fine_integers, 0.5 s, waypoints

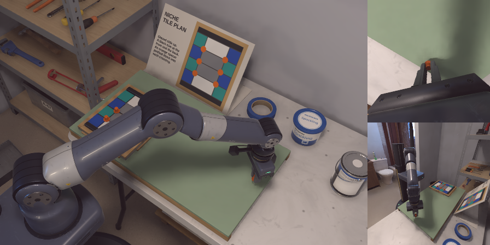R 547 -391 821, 0 0 -100, 62 79 0, 13. Base. Camera -158 -632 1917, 52 39 -76, 60 -80 0
54732,-39130,82067,10282,29669,42,1271,0,0,0

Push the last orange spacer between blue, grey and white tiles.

54963,-21372,85733,6791,30649,15,681,-9,-18,0
